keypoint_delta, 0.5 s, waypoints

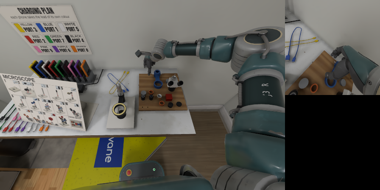R 30 483 551, -8 100 -5, -21 4 98, 64, tips 15 7 125, 23 86 126, 6 86 125, -10 40 65, -21 40 59. Base. Head -6 55. Camera 639, 0 81 58, 100 1 0

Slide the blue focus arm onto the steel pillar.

R574543577505505507537499520t500500500i500500500m500500500r500500500l500499501 B500500500
